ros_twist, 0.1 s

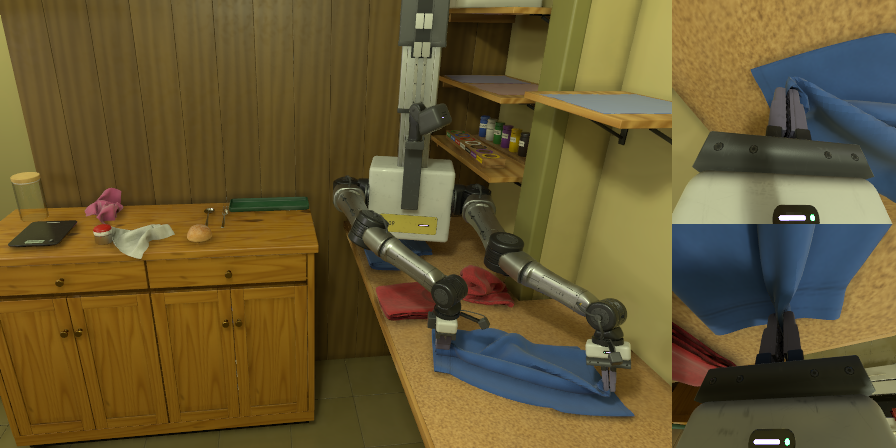R 606 114 51, -5 0 -100, 100 0 -5, 5. L 723 511 64, 35 13 -93, -33 -91 -25, 2. Base. Camera 1781 -28 891, -91 -13 -39, -15 99 2

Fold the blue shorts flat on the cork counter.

right_twist: {linear: {x: 0.002, y: 0.001, z: -0.030}, angular: {x: -0.06, y: 0.19, z: 0.00}}
right_gripper: {position: 0.001}
left_twist: {linear: {x: 0.006, y: 0.007, z: -0.041}, angular: {x: 0.04, y: -0.06, z: 0.08}}
left_gripper: {position: 0.002}
cmd_vel: {linear: {x: 0.000, y: 0.000}, angular: {z: 0.00}}
